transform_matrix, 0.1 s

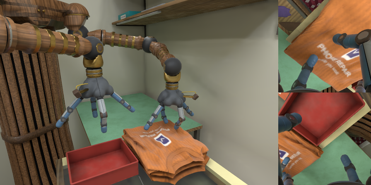R 505 -91 1078, 0 0 -100, -82 58 0, 129, tips 0 -75 179, 146 0 158, 0 74 179, -146 0 157. L 707 195 983, 0 0 -100, 86 -50 0, 54, tips 0 37 179, 143 0 160, 0 -37 179, -145 0 158. Base. Camera 969 -572 1377, -48 83 -28, 87 49 -3
right matrix: -0.579 -0.815 0.001 0.505 -0.815 0.579 -0.002 -0.091 0.001 -0.002 -1.000 1.078; gripper: 0.129; thumb: 0.000 -0.075 0.179; index: 0.146 0.000 0.158; middle: 0.000 0.074 0.179; ring: -0.146 0.000 0.157
left matrix: 0.504 0.863 -0.002 0.707 0.863 -0.504 0.001 0.195 0.000 -0.002 -1.000 0.983; gripper: 0.054; thumb: 0.000 0.037 0.179; index: 0.143 0.000 0.160; middle: 0.000 -0.037 0.179; ring: -0.145 0.000 0.158
base: 0.000 0.000 0.000

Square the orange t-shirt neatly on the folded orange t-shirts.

right gripper: 0.130
left matrix: 0.534 0.845 -0.003 0.703 0.845 -0.534 0.001 0.199 -0.001 -0.002 -1.000 0.977; gripper: 0.055; index: 0.147 0.000 0.156; middle: 0.000 -0.037 0.178; ring: -0.146 0.000 0.158
